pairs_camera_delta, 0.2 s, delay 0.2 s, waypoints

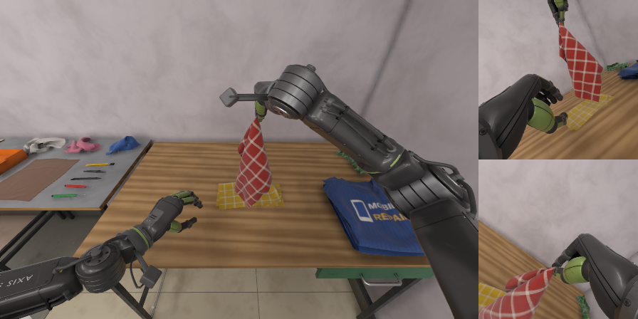R 54 -121 505, -4 40 92, -8 -92 39, 0, tips 13 41 125, 17 49 125, 6 45 63, -10 44 56, -22 42 51. L -124 151 514, 47 25 85, -25 96 -15, 26, tips 15 -29 123, 21 -69 125, 4 -71 125, -13 -72 121, -28 -74 109. Base. Head 0 36. Camera 1405, 0 -81 -59

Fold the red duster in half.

R: position x=-3 y=-8 z=-5 rotation rx=+0.2 ry=-5.0 rz=-3.2 thumb thumb_x=+4 thumb_y=+22 thumb_z=-9 index index_x=+4 index_y=-20 index_z=-9 middle middle_x=+0 middle_y=+0 middle_z=+0 ring ring_x=+0 ring_y=+0 ring_z=+0 little little_x=+0 little_y=+0 little_z=+0 | L: position x=+9 y=-4 z=+17 rotation rx=-7.1 ry=+7.3 rz=-9.0 grip=+7 thumb thumb_x=+0 thumb_y=+6 thumb_z=+2 index index_x=+0 index_y=-1 index_z=+0 middle middle_x=+0 middle_y=+0 middle_z=+0 ring ring_x=+0 ring_y=+0 ring_z=+0 little little_x=+0 little_y=+0 little_z=+0 | base forward=+0 left=+0 turn_left=+0.0 | head pan=+0.0 tilt=+0.1
